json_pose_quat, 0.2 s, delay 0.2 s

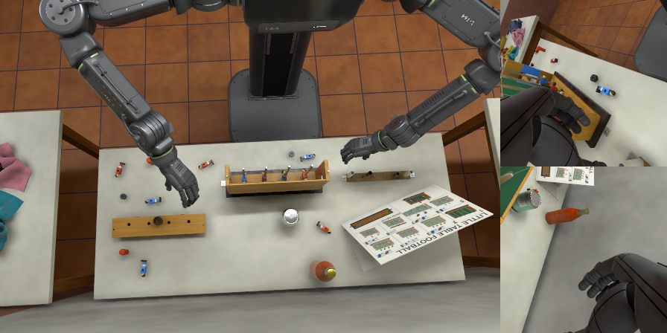R 503 -319 987, 50 -28 -82, 50 87 1, 51, tips 12 8 104, 18 71 105, 3 71 105, -10 71 103, -23 73 92. L 380 208 790, 30 5 -95, 21 97 12, 43, tips 13 -12 105, 18 -67 105, 3 -67 106, -11 -67 102, -23 -69 91. Base. Camera 649 -140 1946, -21 1 -98, 5 100 0
{"right": {"position": [0.503, -0.319, 0.987], "rotation": [0.289, 0.248, 0.922, -0.075], "gripper": 0.051, "thumb": [0.012, 0.008, 0.104], "index": [0.018, 0.071, 0.105], "middle": [0.003, 0.071, 0.105], "ring": [-0.010, 0.071, 0.103], "little": [-0.023, 0.073, 0.092]}, "left": {"position": [0.380, 0.208, 0.790], "rotation": [0.148, 0.114, 0.981, 0.042], "gripper": 0.043, "thumb": [0.013, -0.012, 0.105], "index": [0.018, -0.067, 0.105], "middle": [0.003, -0.067, 0.106], "ring": [-0.011, -0.067, 0.102], "little": [-0.023, -0.069, 0.091]}, "base": [0.000, 0.000, 0.000]}

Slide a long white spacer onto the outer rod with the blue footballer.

{"right": {"position": [0.503, -0.319, 0.988], "thumb": [0.013, 0.007, 0.104]}, "left": {"position": [0.399, 0.221, 0.746], "rotation": [0.172, 0.125, 0.977, -0.023], "ring": [-0.010, -0.067, 0.102]}}
